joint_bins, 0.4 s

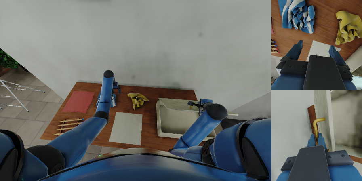R joints 43 -3 144 7 -100 64, 382 -465 380, 54 -36 -76, -78 11 -61, 14. L joints -4 31 77 0 -108 4, 612 179 246, 0 0 -100, 0 -100 0, 94. Torso joints 830. Base. Camera 104 -4 947, 60 -2 -80, -4 -100 0

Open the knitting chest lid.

121 132 126 119 126 131 35 128 128 127 128 128 128 255 128 128 128 128
